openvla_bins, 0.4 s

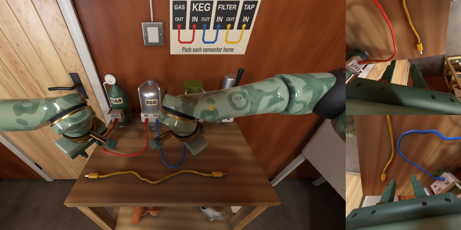R 67 107 444, 26 54 80, -55 -60 58, 40. L -269 111 442, -27 55 79, -53 60 -60, 40. Base. Head 0 38. Camera 471, 0 -79 -62

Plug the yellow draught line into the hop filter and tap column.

172 152 115 125 174 161 94 126 153 114 125 81 95 94 128 128 128 128 128
